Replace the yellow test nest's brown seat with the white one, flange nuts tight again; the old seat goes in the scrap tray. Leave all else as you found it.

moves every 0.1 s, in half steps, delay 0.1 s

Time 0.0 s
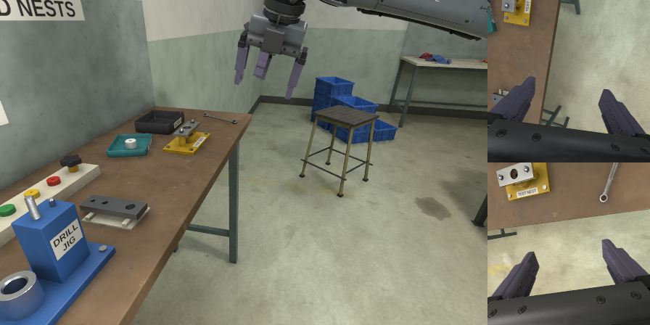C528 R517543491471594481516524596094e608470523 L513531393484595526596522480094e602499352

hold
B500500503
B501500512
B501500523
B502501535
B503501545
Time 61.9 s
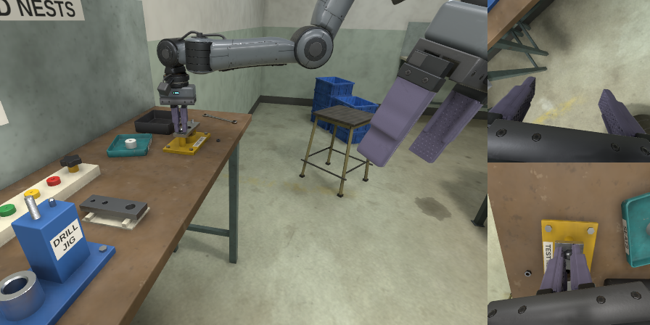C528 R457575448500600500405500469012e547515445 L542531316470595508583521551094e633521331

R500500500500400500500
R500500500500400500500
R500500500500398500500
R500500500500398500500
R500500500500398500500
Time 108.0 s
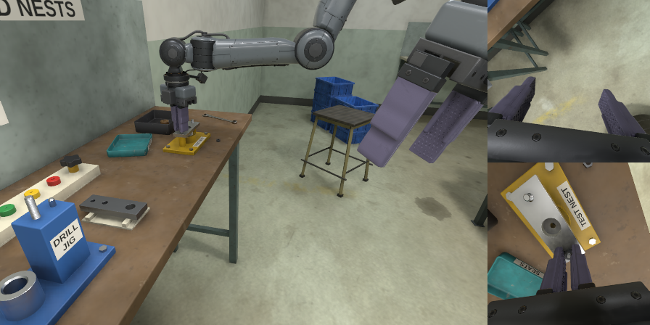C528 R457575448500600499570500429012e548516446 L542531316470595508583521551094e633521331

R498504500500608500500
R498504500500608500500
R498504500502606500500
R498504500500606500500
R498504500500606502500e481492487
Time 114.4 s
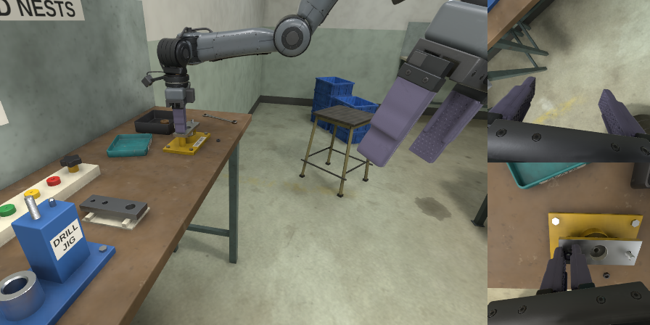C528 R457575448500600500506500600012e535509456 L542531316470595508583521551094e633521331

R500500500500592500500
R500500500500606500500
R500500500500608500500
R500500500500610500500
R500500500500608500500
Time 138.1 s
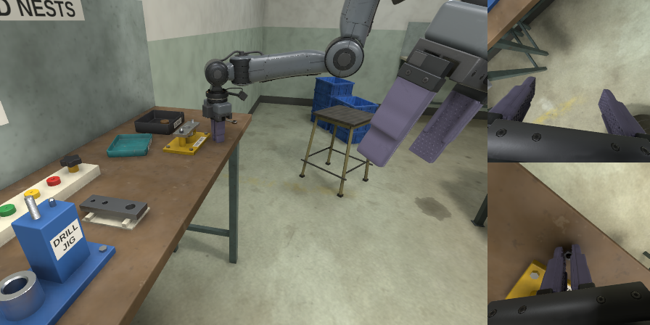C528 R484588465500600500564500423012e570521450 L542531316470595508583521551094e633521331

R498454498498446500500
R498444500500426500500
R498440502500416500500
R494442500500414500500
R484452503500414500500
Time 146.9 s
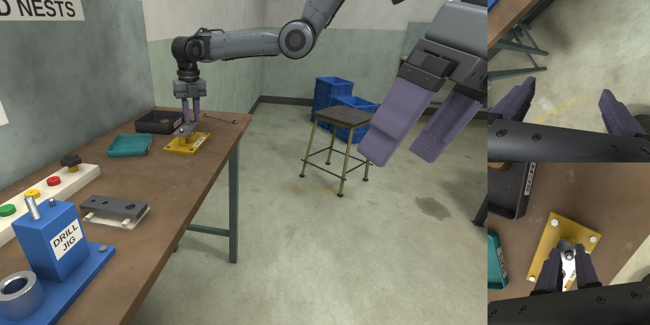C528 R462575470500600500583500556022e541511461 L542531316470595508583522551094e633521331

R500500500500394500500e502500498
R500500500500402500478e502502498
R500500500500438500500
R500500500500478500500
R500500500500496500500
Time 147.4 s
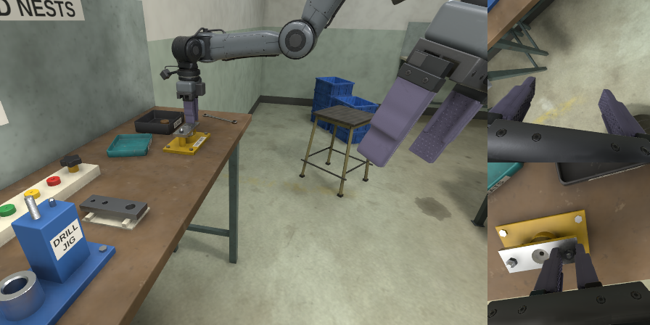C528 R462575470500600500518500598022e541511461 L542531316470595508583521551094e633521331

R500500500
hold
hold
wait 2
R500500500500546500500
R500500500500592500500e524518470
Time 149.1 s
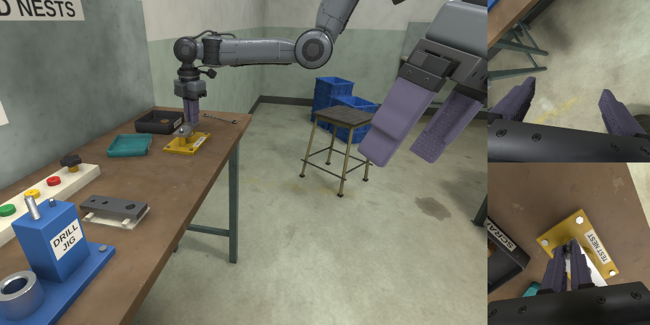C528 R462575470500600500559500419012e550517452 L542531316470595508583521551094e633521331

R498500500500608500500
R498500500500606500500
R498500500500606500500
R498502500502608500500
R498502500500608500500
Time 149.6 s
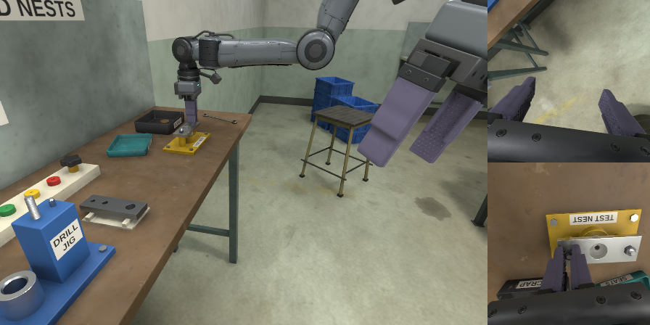C528 R462575470500600500470500405012e550517451 L542531316470595508583521551094e633521331

R498502500500608500500
R498502500500608500500
R498502500500608500500
R498502500500608500500
R498502502500606500500
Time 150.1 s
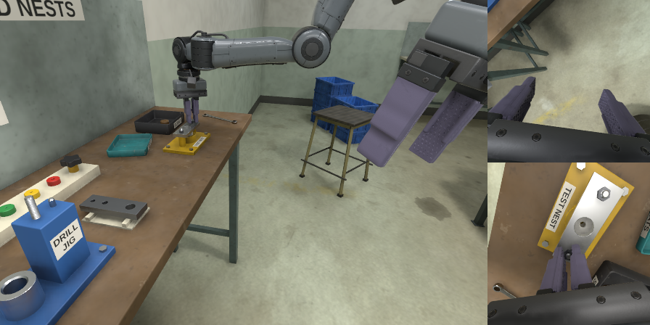C528 R462575470500600500402500479012e546515450 L542531316470595508583522551094e633521331

R498502502500606500500
R498502502502608500500
R498502502502608500500
R500502500500608500500e475488484
R500502500500606500500e489494491
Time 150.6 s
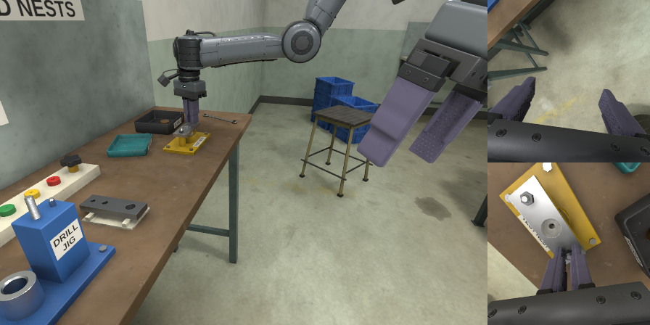C528 R462576470500600500440500580012e538512447 L542531316470595508583522551094e633521331

R500502500500606500500e498498496
R500502500500608500500e502502500
R500502500500600500510e500500498
R500502500500562500500
R500502500500522500500
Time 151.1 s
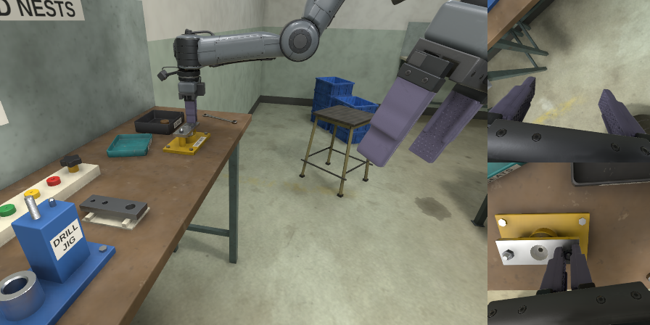C528 R462576470500600500515500599022e538511446 L542531316470595508583522551094e633521331

R500500500e506504504
hold
hold
hold
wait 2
R500500500500454500500
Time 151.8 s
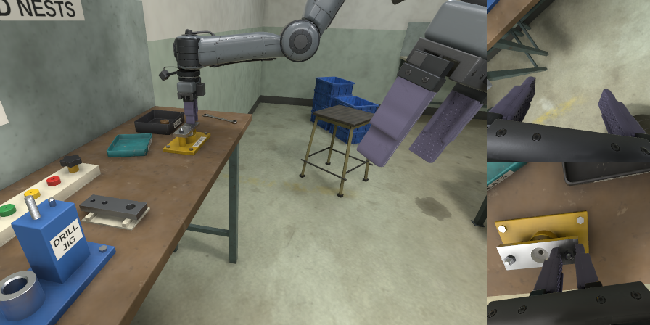C528 R462576470500600500515500599022e538512446 L542531316470595508583521551094e633521331

R500500500500406500500
R500500502500392500500
R500500500500392502500
R500500498500392502500
R500500500500392500500
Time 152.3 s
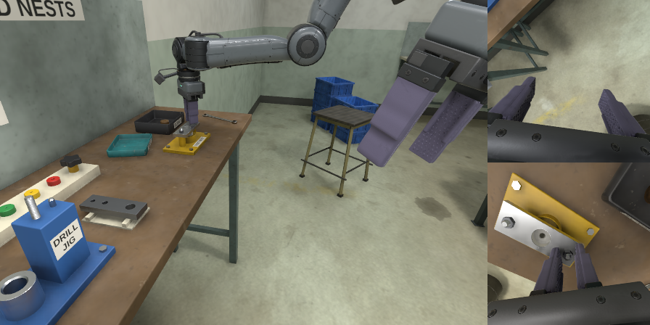C528 R462576470500600500426500567022e546515450 L542531316470595508583521551094e633521331

R500500500500392500500
R500500500498392500500
R502502500498392500500
R500500500500392500500
R498500500500392500500
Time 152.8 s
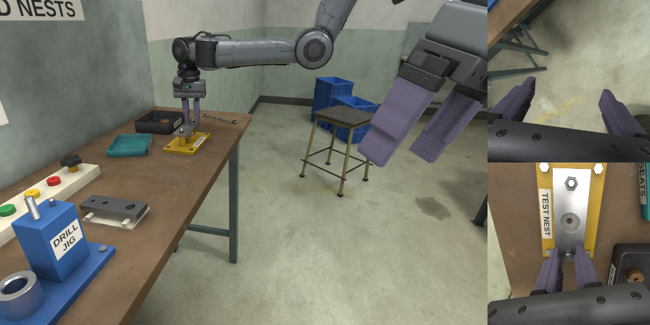C528 R462576470500600500402500480022e550517451 L542531316470595508583521551094e633521331

R498500500498392500500
R500500500498394500500
R500500500500392502500
R500500500500392500500
R500500500500392500500
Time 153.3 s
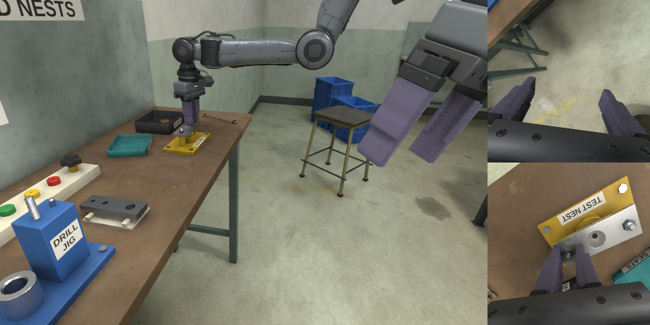C528 R462576470500600500478500402022e550517452 L542531316470595508583521551094e633521331

R500498500500392500500
R500500500500392500500
R500500500500392500500
R500500500500392500500
R500500500498392500500
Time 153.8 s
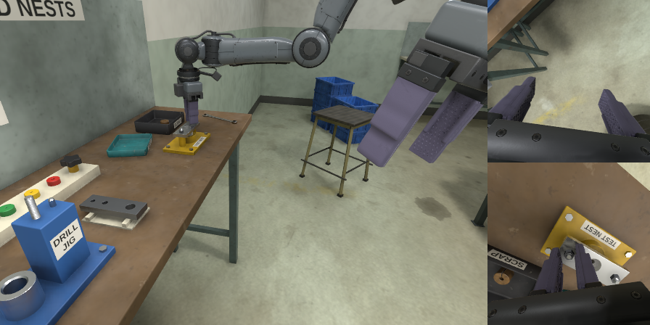C528 R462576470500600500566500425022e548516454 L542531316470595508583522551094e633521331

R500500500498392498500e473486520
R498500500500392500500
R498500502500394500500
R502500500500392500500
R502498498500392500500e489494511
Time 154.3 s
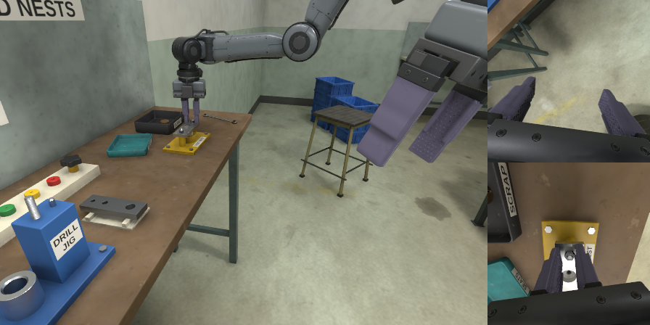C528 R462576470500600500598500520022e541511461 L542531316470595508583521551094e633521331

R500500500500392500500e496498500
R500502498500392498500e496498500
R500500500500394500500e498498500
R500498500500400500478e502500500
R500500500500438500500
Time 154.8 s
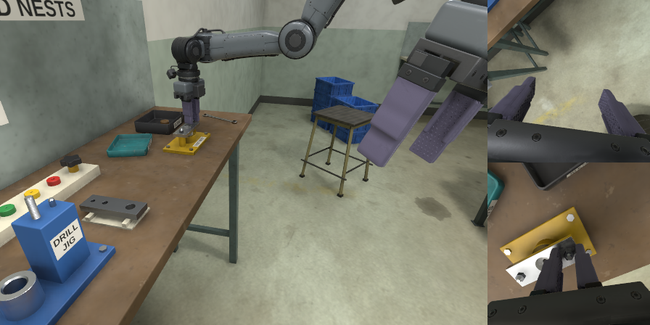C528 R462576470500600500534500594022e541511461 L542531316470595508583522551094e633521331

R500502500500478500500
R500500502500496500500
hold
hold
hold
hold
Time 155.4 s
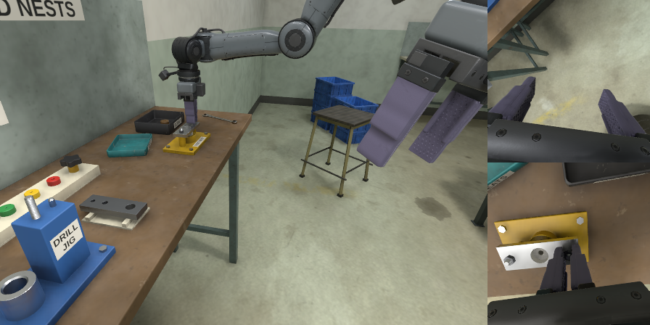C528 R462576470500600500515500599012e541511462 L542531316470595508583522551094e633521331

R500500500500546500500e510510479
R500500500500592500500
R500500500500608500500
R500500500500610500500
R500500500500610500500
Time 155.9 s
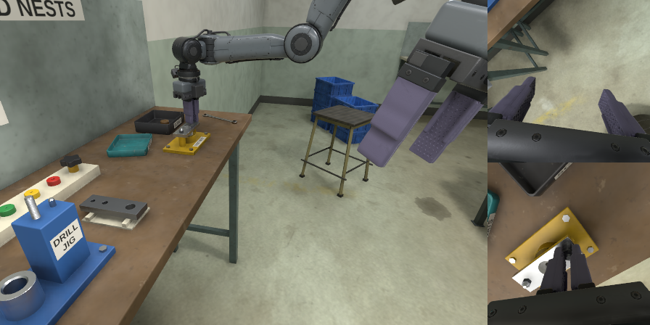C528 R462576470500600501579500561012e545514456 L542531316470595508583521551094e633521331

R500500500498610500500
R500500498498610500500
R500500498500610500500
R500500498500610500500
R498500498500608500500
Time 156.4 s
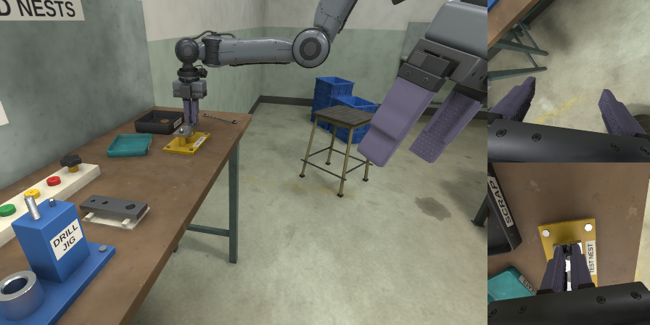C528 R462576470500600500588500453012e550516453 L542531316470595508583521551094e633521331

R498500498500608500500
R498500498500610500500
R498500500500610500500
R498500500500610502500
R498500500500610502500
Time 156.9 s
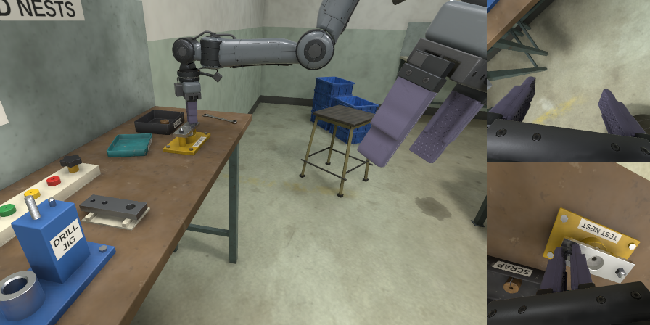C528 R462576470500600500503500400012e551517451 L542531316470595508583521551094e633521331

R498500500500608500500
R498500500500608500500
R498500500500608500500
R498500500500610500500
R498500500500608502500
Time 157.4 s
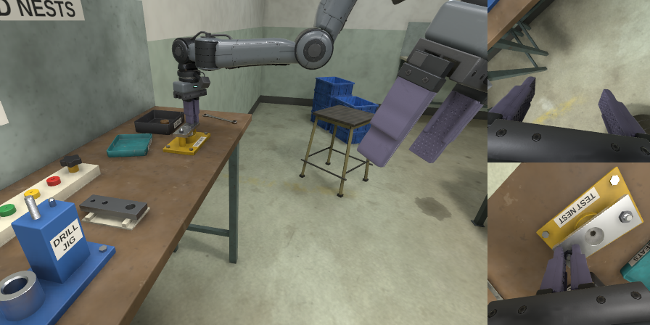C528 R462576470500600500421500439012e548516450 L542531316470595508583522551094e633521331

R498500502500608502500
R498500502500608500500e469486490
R498500502500608500500
R498500502500608500500
R498500502500608500500
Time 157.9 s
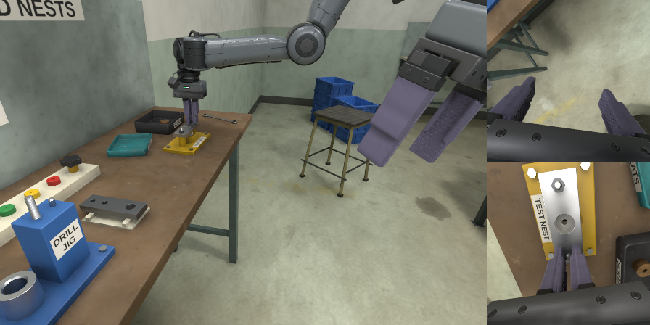C528 R462576470500600500407500537012e541513447 L542531316470595508583522551094e633521331

R500500502500610500500e479490488
R500500502500610500500e494498496
R500500502500608500500e500500500
R500500502500606500500e498498498
R500500500502600500510e496498498
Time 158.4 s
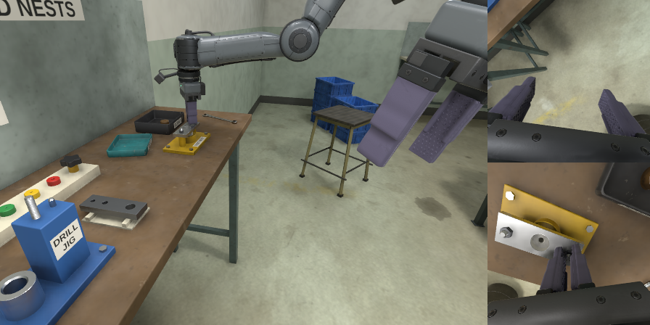C528 R462576470500600500495500600012e538511446 L542531316470595508583522551094e633521331

R500500500500562500500
R500500500500522500500
hold
hold
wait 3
R500500500500454500500
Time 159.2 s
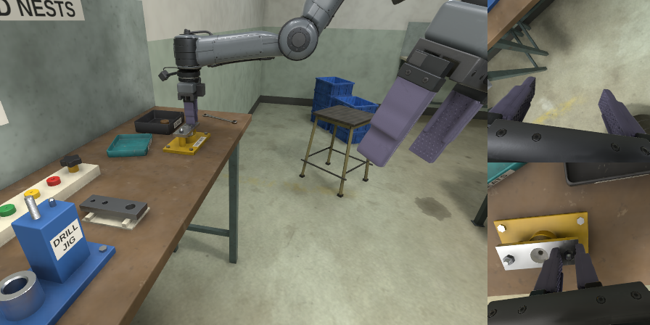C528 R462576470500600500513500599022e537511445 L542531316470595508583522551094e633521331

R500500500500406500500
R502502502500392500500
R500500500500392500500
R500500498500392500500
R500500500498392500500
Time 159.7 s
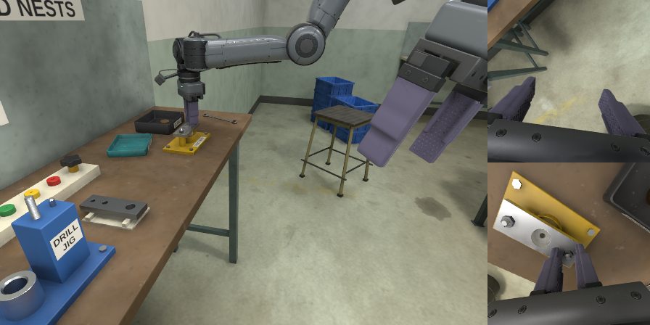C528 R462576470500600501433499574022e545515449 L542531316470595508583521551094e633521331

R500500500498392500500
R500500500500392500500
R500500500500392500500
R500500500498392500500
R500500500498392500500
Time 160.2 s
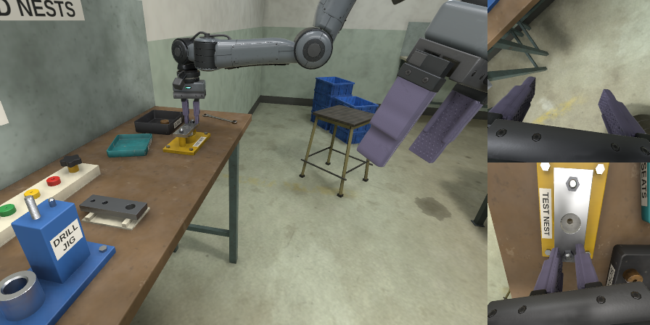C528 R462576470500600500402500478022e549516451 L542531316470595508583521551094e633521331

R500500500500392500500
R500500500500392500500
R500500500500394500500
R500500500500392500500
R500500500498392500500
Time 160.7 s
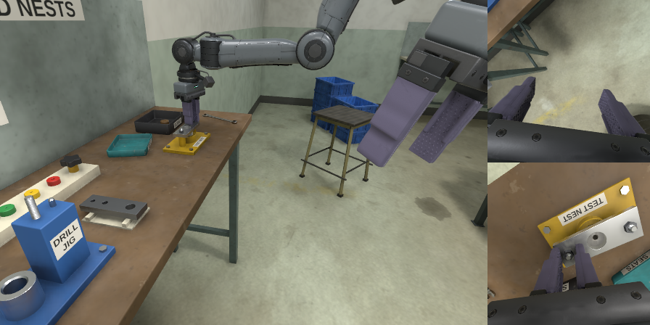C528 R462576470500600501480501402022e551517452 L542531316470595508583521551094e633521331

R500500500498392500500
R498498500500392500500
R500500500500392500500
R500500500500392500500e481490515
R500500500500392500500
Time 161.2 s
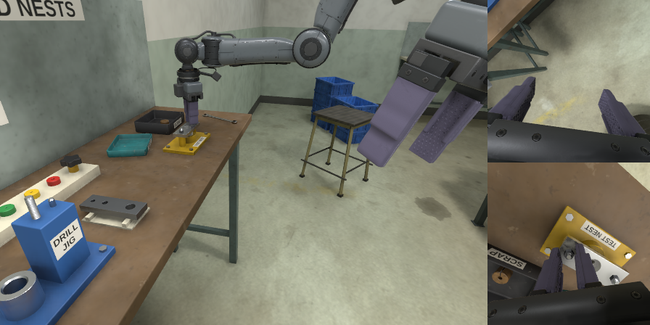C528 R462576470500600500568500426022e548515454 L542531316470595508583522551094e633521331

R498500502500392500500
R500500500498392498500
R500500498498392498500
R500500500500392500500
R502500500500392500500e489492517
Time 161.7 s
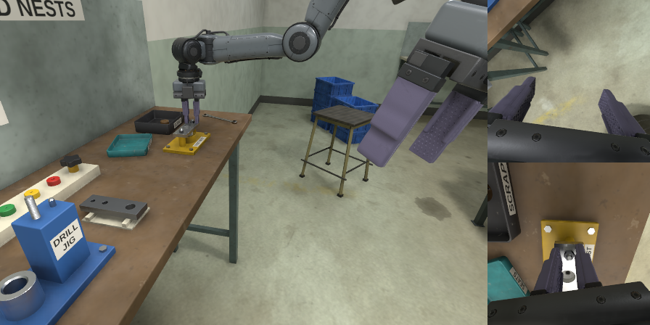C528 R462576470500600500598500522022e542512461 L542531316470595508583522551094e633521331

R500500500500392500500e496498504
R500500498498394500500e496498502
R500500500500394500500e498498502
R500500500500400500478e500500500
R500500500500436500500
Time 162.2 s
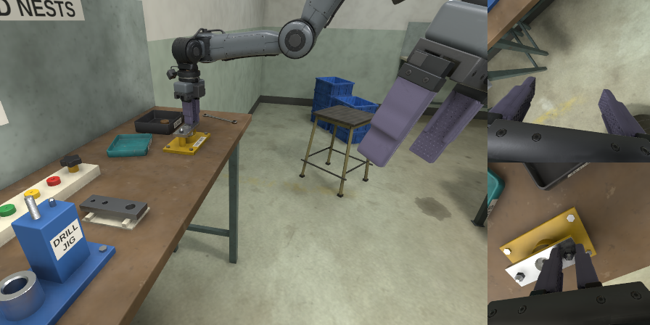C528 R462576470500600500532500595022e541511462 L542531316470595508583522551094e633521331

R500500500500478500500
hold
hold
R500500500
hold
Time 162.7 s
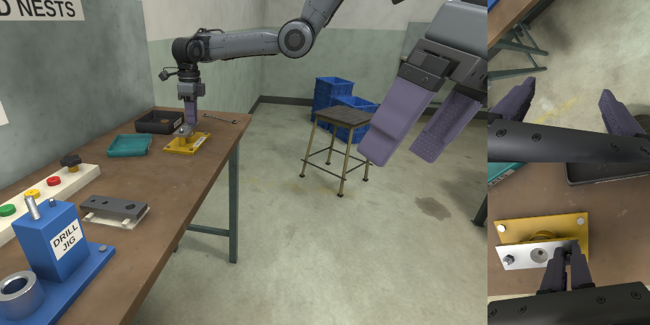C528 R462576470500600500513500599012e540511463 L542531316470595508583522551094e633521331

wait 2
R500500500500546500500e514510479
R500500500500592500500
R500500500500606500500
R500500500500608500500
R500500500500610500500
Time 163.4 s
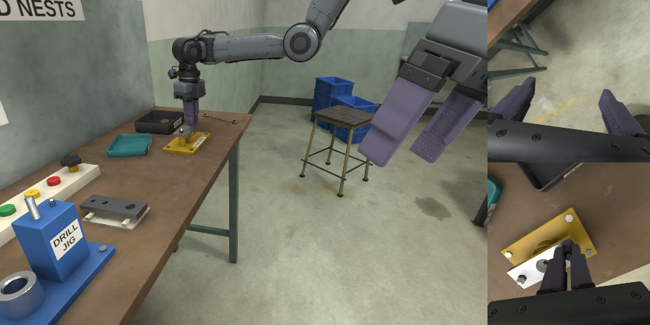C528 R462576470500600500578500563012e545514457 L542531316470595508583521551094e633521331

R500500500500610500500
R500500498500610500500
R500500498500608500500
R498500498500608502500
R498500498500610502500
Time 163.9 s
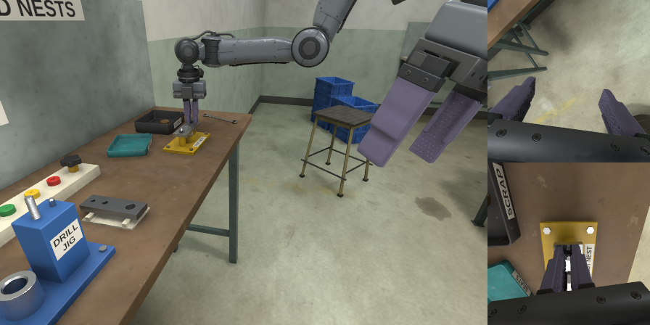C528 R462576470501600500594500465012e550516453 L542531316470595508583521551094e633521331

R498500498500610502500
R498500500500608502500
R498500500500608502500
R498500500500608500500
R498500500500610500500
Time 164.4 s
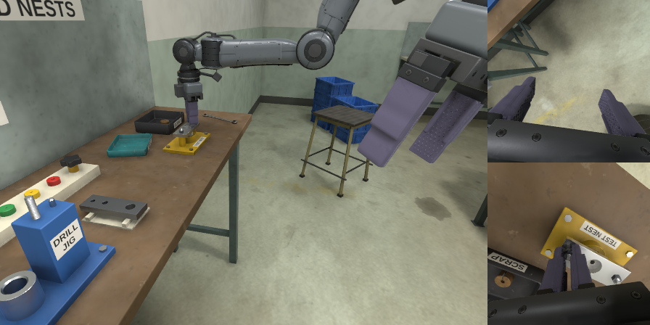C528 R462576470500600500527500404012e551517451 L542531316470595508583521551094e633521331

R498500500500608502500
R498500500500608502500
R498500500500610500500
R498500500500608500500
R498500500500608500500
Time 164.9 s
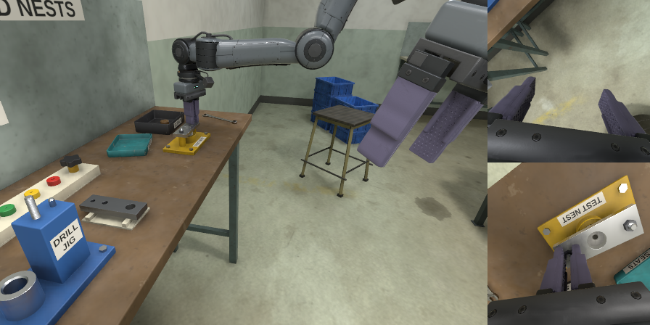C528 R462576470500600500424500435012e548516450 L542531316470595508583522551094e633521331

R498500502500608500500
R498500502500610500500
R498500502500608500500
R498500502500608500500
R498500502500608500500
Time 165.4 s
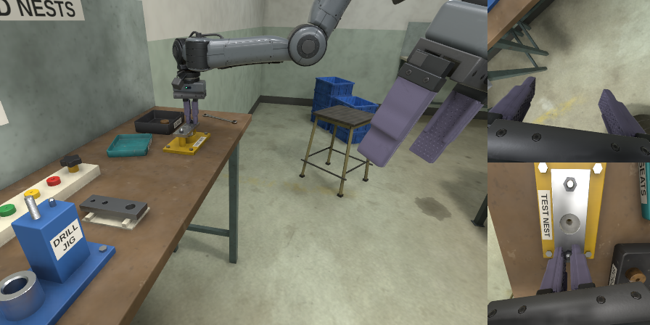C528 R462576470500600500403500523012e541513448 L542531316470595508583522551094e633521331

R500500502502608500500
R500500502502610500500e485492489
R500500500500610500500e500500498
R500500502500608500500e502502500
R500500500500608500500e502502502
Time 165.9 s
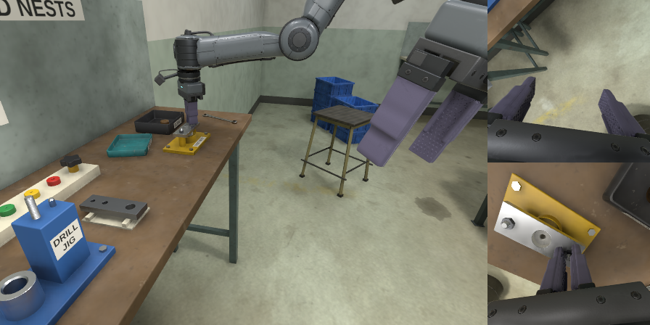C528 R462576470500600500481500598012e537511445 L542531316470595508583522551094e633521331

R500500500500606500500e498500498
R500500500500598500517e498500498
R500500500500562500500
R500500500500522500500
hold
